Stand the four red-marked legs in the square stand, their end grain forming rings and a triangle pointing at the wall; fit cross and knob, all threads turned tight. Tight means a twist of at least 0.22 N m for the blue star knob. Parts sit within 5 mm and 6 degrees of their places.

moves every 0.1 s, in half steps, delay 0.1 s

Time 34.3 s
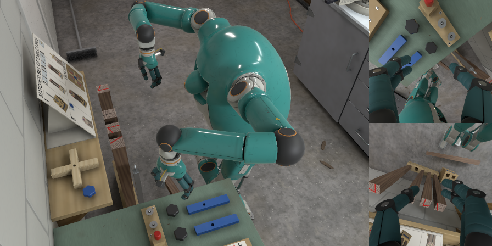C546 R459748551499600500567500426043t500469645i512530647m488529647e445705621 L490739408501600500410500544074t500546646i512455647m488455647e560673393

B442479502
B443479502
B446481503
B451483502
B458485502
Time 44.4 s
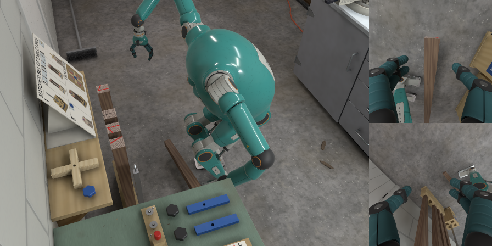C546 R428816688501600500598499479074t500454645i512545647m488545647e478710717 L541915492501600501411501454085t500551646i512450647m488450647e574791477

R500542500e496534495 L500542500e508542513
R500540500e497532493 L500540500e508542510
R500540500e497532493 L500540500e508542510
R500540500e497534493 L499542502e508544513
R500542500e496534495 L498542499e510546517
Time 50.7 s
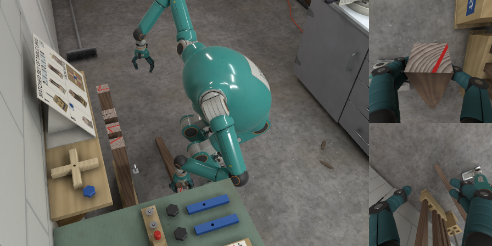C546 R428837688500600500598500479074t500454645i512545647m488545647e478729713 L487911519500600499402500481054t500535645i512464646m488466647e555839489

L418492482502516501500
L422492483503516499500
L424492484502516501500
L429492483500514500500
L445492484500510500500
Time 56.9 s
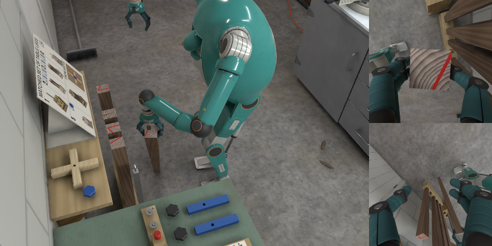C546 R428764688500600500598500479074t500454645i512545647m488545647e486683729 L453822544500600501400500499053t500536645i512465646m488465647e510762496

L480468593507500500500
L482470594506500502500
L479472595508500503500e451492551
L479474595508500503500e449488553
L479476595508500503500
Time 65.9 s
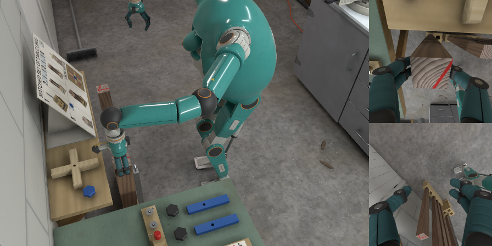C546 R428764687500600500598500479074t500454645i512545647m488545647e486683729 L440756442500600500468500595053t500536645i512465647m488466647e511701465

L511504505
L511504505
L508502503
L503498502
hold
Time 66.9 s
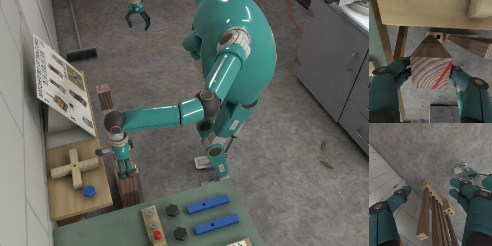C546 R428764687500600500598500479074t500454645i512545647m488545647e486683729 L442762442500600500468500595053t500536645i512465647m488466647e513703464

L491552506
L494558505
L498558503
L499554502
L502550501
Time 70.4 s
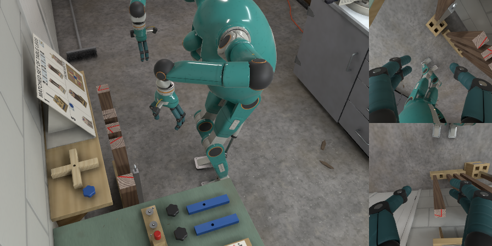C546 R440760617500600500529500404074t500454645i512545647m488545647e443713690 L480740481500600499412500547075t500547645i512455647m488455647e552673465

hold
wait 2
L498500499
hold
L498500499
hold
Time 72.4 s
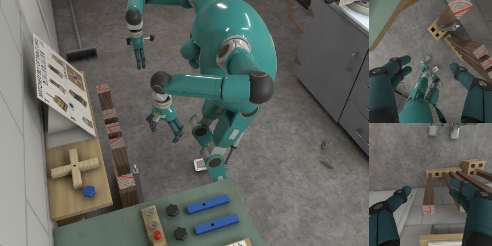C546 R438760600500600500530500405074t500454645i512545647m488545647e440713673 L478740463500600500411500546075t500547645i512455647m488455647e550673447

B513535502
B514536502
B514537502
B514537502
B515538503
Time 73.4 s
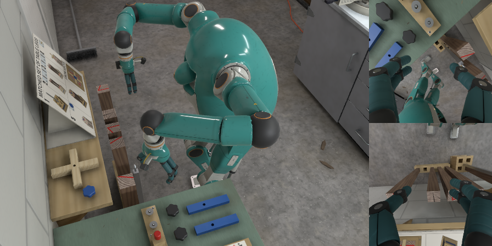C546 R432760556500600500531500405074t500454645i512545647m488545647e433713629 L474740420500600500411500545075t500547645i512455647m488455647e547673405

R500500500 B511529502
B510526501
B509523501
B508520501
B506516501
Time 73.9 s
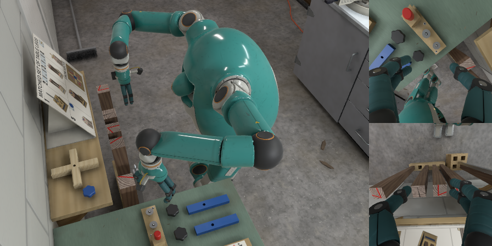C546 R430760538500600500532500405074t500454645i512545647m488545647e430713612 L473740403500600500410500544075t500547645i512455647m488455647e546673389

B505512501
B504509501
B502505500
hold
hold
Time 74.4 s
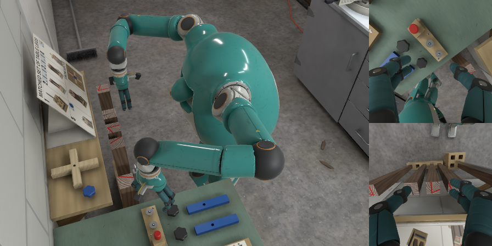C546 R429760531500600500532500405074t500454645i512545647m488545647e429713605 L473740396500600500410500544075t500547645i512455647m488455647e546673382

hold
hold
hold
hold
hold
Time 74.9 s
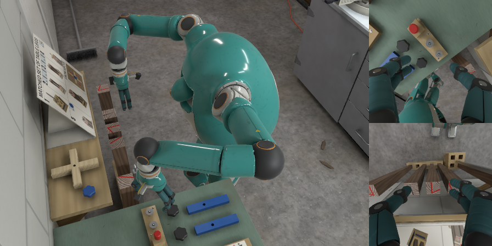C546 R429760532500600500532500405074t500454645i512545647m488545647e429713605 L473740396500600500410500544075t500547645i512455647m488455647e546673382

R498508489500516500500
R496518478500536500500
R493528461500560500500
R491536450500578500500
R491540443500588500500
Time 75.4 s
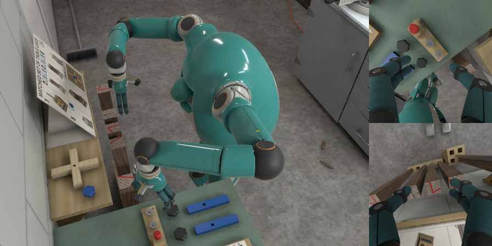C546 R428763527500600500506500400074t500454645i512545647m488545647e428716600 L473740396500600500410500544075t500547645i512455647m488455647e546673382

R490542440501594503500
R488544439501596503500
R488546439499598502500
R487548441499592502500
R485554444499584502500
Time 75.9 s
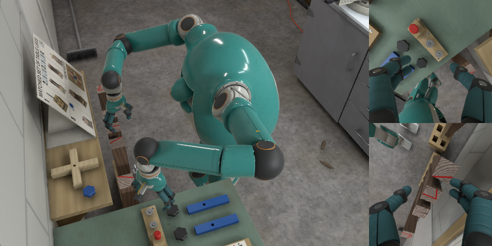C546 R425775510501600501426501432074t500454645i512545647m488545647e427727584 L473740396500600500410500544075t500547645i512455647m488455647e546673382

R484562463499552502500
R484566484499520502500
R489556495
R496546499
R500538500
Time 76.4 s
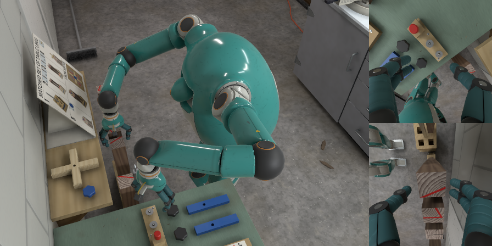C546 R421792502501600501405501468074t500454645i512545647m488545647e430737575 L473740396500600500410500544075t500547645i512455647m488455647e546673382

R501530498
R500518500
hold
hold
hold
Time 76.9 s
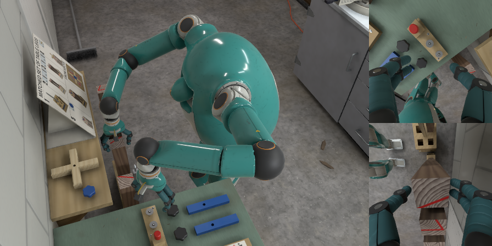C546 R421798502500600500405500468074t500454645i512545647m488545647e432740575 L473740396500600500410500544075t500547645i512455647m488455647e546673382

Rt500504500i500496500m500496500
R498500499t500512500i500488500m500488500
Rt500512500i500488500
Rt500511500i500489500m500488500
Rt500507499i500494499m500495499
Rt500520495i500485497m500486497
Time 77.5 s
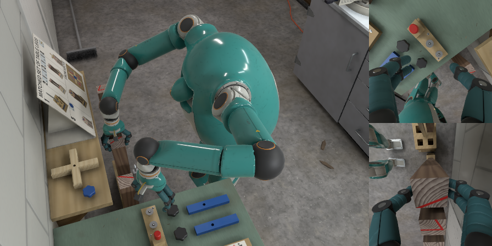C546 R420798502500600500405500468056t500463646i512536647m488536647e432740575 L473740396500600500410500544075t500547645i512455647m488455647e546673382

Rt500533489i500476494m500477494
Rt500533488i500475493m500476493
Rt500535487i500472492m500472492
Rt500534488
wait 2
R500486500
R499472502
R498448499
R499426497e482462498
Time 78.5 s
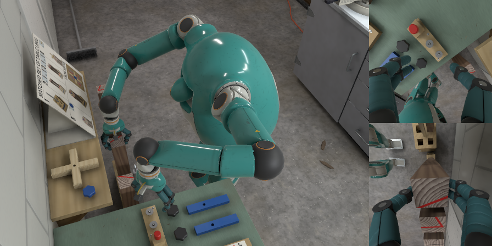C546 R420796502500600500405500468053t500465645i512535646m488535647e431739576 L472740396500600500410500544075t500547645i512455647m488455647e546673382

R501404498e481454496
R498398499e479450495
R498400499e473432496
R502410501e474420499
R500414500e478420500
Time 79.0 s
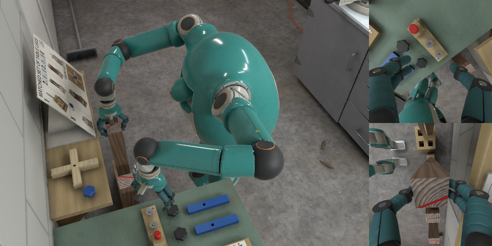C546 R420772502500600500405500468053t500465645i512535646m488535647e426727575 L473740396500600500410500544075t500547645i512455647m488455647e546673382

R500422500e485438497
R501436498501494498500e488448497
R502442497500488500500e491444496
R502452494500482500500e496456495
R502458494500478500500e498470492
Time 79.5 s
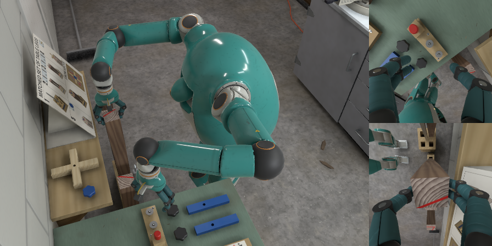C546 R420755501500600500408500462053t500465645i512535646m488535647e422710575 L472740396500600500410500544075t500547645i512455647m488455647e546673382

R503466492500472500500e497480491
R502472489500466500500e498480489
R503478488501462498500e498468489
R506480485501460498500e499464487
R507486483500456500500e500480483
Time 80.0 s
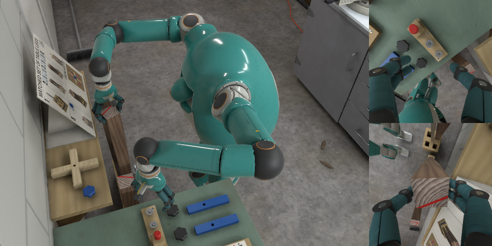C546 R421749499501600500424501435053t500465645i512535646m488535647e421703572 L473740396500600500410500544075t500547645i512455647m488455647e546673382

R507488478500450500500e501490481
R509490477500448500500e501494477
R509492477500446500500e501496477
R511492476500444500500e501496477
R512494475500440500500e502496475
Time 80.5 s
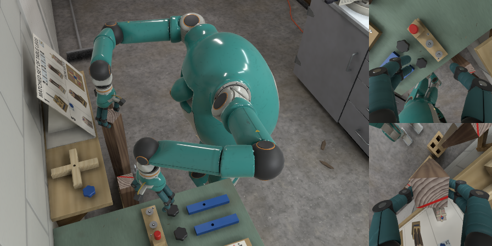C546 R423748492500600501463501407053t500465645i512535646m488535647e421701566 L473740396500600500410500544075t500547645i512455647m488455647e546673382

R511494473500438500500e504496473
R509494472500438500500e504496473
R510494471500438500500e505496472
R510494471500436500500e505496472
R513496470501434498500e506496470
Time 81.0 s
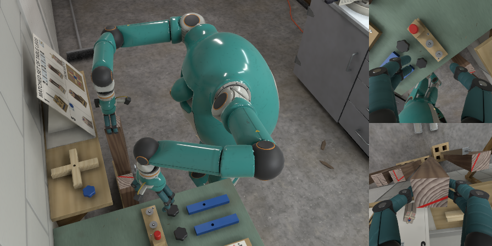C546 R425749485500600500522500402053t500465645i512535646m488535647e422701559 L473740396500600500410500544075t500547645i512455647m488455647e546673382

R512498472501436498500e508496471
R510496471500436500500e506494473
R510496471500436500500e506494473
R511498473500438500500e508498474
R511494473498440499500e509496477
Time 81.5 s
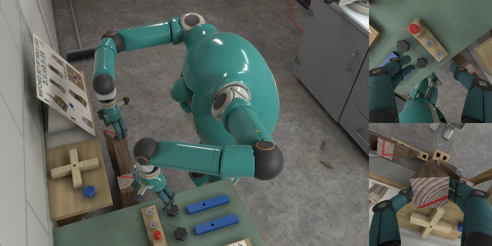C546 R428751477500600501575501433053t500465645i512535647m488535647e424701551 L473740396500600500410500544075t500547645i512455647m488455647e545673382

R511496473500442500500e509496477
R509498477500444500500e507496476
R509496477500448500500e507494478
R506496480500450500500e508496481
R507496483500452500500e507496483
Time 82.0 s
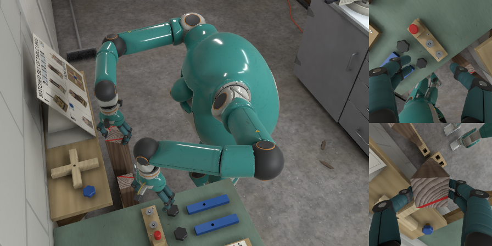C546 R430752470500600500598500481053t500465645i512535646m488535647e426701544 L473740396500600500410500544075t500547645i512455647m488455647e546673382

R506496485500456500500e506496485
R506496487500462500500e506496487
R505494489499466502500e504496491
R506494492500470500500e503496492
R505496493500474500500e502498494
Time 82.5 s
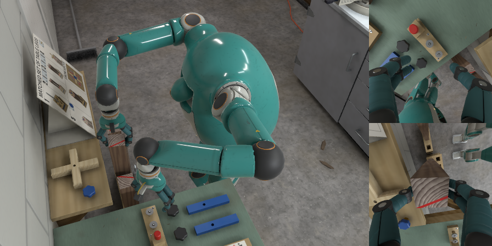C546 R431753466500600500598501519053t500465645i512535646m488535647e428701540 L473740396500600500410500544075t500547645i512455647m488455647e546673382

R503490495500480500500e503494495
R502492497500486500500e502494497
Re501496498
hold
R503490499500500500500
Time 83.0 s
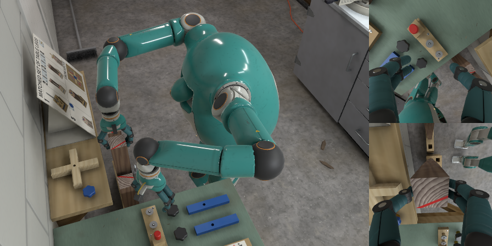C546 R432753465500600500595500532053t500465645i512535646m488535647e428701539 L473740396500600500410500544075t500547645i512455647m488455647e546673382

hold
hold
hold
hold
R499490502
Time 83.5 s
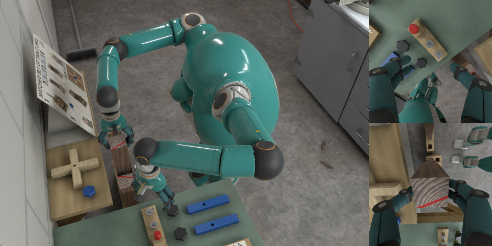C546 R432753465500600500595500532053t500465645i512535646m488535647e428701539 L473740396500600500410500544075t500547645i512455647m488455647e546673382

hold
R502490501
hold
hold
hold
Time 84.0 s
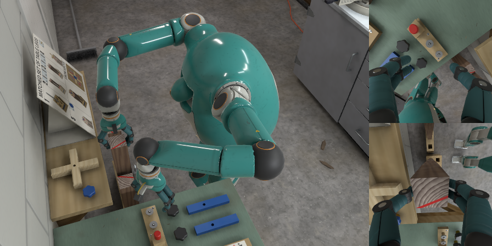C546 R432753465500600500595500532053t500465645i512535646m488535647e428701539 L473740396500600500410500544075t500547645i512455647m488455647e546673382

hold
hold
hold
hold
hold
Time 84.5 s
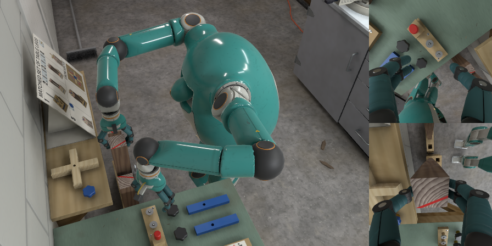C546 R432753465500600500595500532053t500465645i512535646m488535647e428701539 L473740396500600500410500544075t500547645i512455647m488455647e546673382

R501492498
R501492496
R501490496
R501492496
R499496497
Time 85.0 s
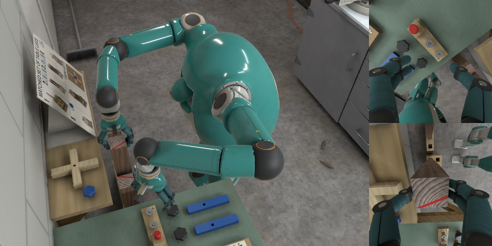C546 R432753464500600500595500532053t500465645i512535646m488535647e428701538 L473740396500600500410500544075t500547645i512455647m488455647e546673382

R500502500
R502506501
R502506501
R502504501
R502504501
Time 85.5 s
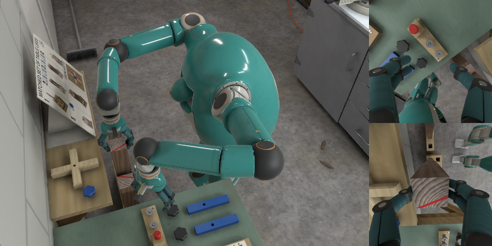C546 R432756464500600500595500532053t500465645i512535646m488535647e429702538 L473740396500600500410500544075t500547645i512455647m488455647e546673382

hold
R500494500
hold
hold
R503508502
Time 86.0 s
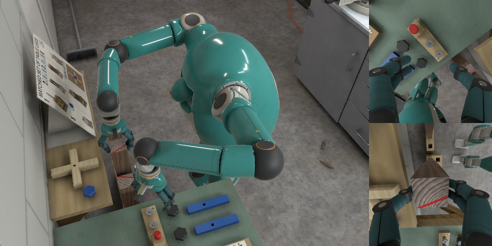C546 R432758464500600500595500532053t500465645i512535646m488535647e429703538 L473740396500600500410500544075t500547645i512455647m488455647e546673382

R504528505
R505546506
R504554505e501528506
R502560504e502530504
R502560501e506532502
